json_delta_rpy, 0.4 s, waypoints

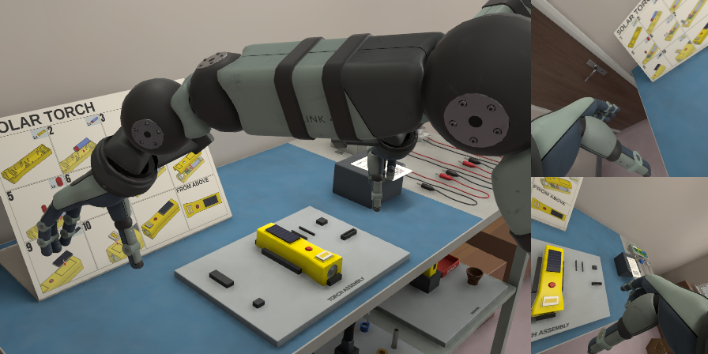R 406 -216 175, 0 1 -100, 29 -96 -1, 61, tips 13 -11 103, 13 89 104, 5 36 63, -8 34 56. L 632 203 243, 0 0 -100, -100 0 0, 81, tips 13 10 103, 18 -89 104, 3 -89 105, -11 -90 102. Base. Camera 258 658 602, 33 -84 -43, -93 -38 3

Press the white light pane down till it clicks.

{"right": {"position": {"x": -8.7, "y": -6.3, "z": 13.7}, "rotation": {"roll": 0.0, "pitch": 0.0, "yaw": 5.6}, "thumb": {"thumb_x": -0.2, "thumb_y": -0.1, "thumb_z": -0.3}, "index": {"index_x": 0.2, "index_y": -0.2, "index_z": -0.3}, "middle": {"middle_x": -0.1, "middle_y": 0.1, "middle_z": -0.1}, "ring": {"ring_x": 0.0, "ring_y": 0.0, "ring_z": -0.6}}, "left": {"position": {"x": 0.2, "y": 0.0, "z": -0.2}, "rotation": {"roll": 0.0, "pitch": 0.1, "yaw": 0.0}}}
